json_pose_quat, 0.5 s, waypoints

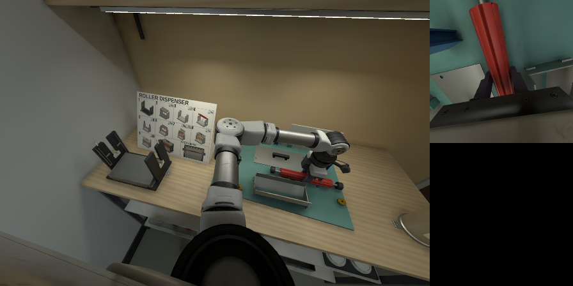R 672 -292 29, 0 0 -100, -100 5 0, 38. Base. Head 14 46. Camera 248 19 604, 67 17 -72, 24 -97 0
{"arm": {"position": [0.672, -0.292, 0.029], "rotation": [0.000, 0.689, -0.725, -0.001], "gripper": 0.038}, "base": [0.000, 0.000, 0.000], "head": [0.243, 0.804]}

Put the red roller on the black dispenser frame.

{"arm": {"position": [0.673, -0.292, 0.055], "gripper": 0.000}}
